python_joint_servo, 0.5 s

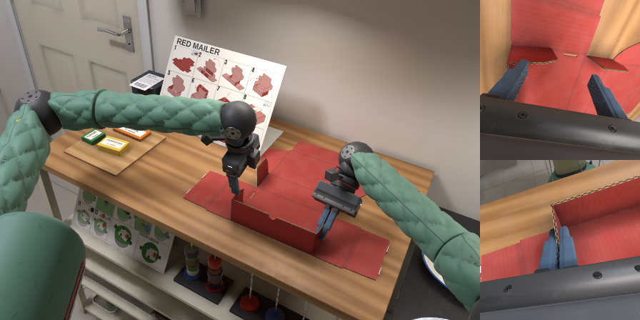R joints 98 36 -100 87 138 -113 61, 725 -159 49, -76 4 -65, 6 100 0, 2. L joints 101 37 -87 110 87 -92 -15, 749 77 104, 24 1 -97, 97 4 24, 84. Torso joints 467. Base. Camera -3 -335 817, 69 39 -61, 52 -85 4
right.servo_j([1.719, 0.622, -1.744, 1.518, 2.413, -1.972, 1.062])
right.gripper.move(0.002)
left.servo_j([1.757, 0.652, -1.515, 1.925, 1.522, -1.610, -0.261])
left.gripper.move(0.084)
torso.move(0.467)
base.move(0.000, 0.000, 0.000)

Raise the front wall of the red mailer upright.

right.servo_j([1.726, 0.611, -1.758, 1.515, 2.405, -1.987, 1.027])
right.gripper.move(0.000)
left.servo_j([1.746, 0.649, -1.519, 1.919, 1.511, -1.600, -0.283])
torso.move(0.466)
